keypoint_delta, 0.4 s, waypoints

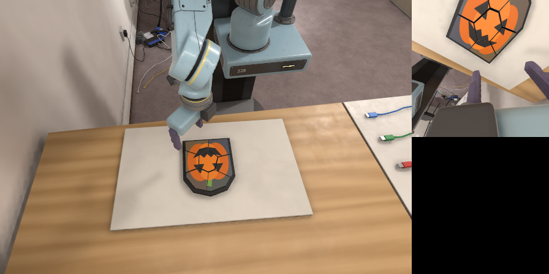R -24 450 324, 0 100 0, -61 0 -79, 72. Base. Camera 575, -1 84 54, 100 1 0

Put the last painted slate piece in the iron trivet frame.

done
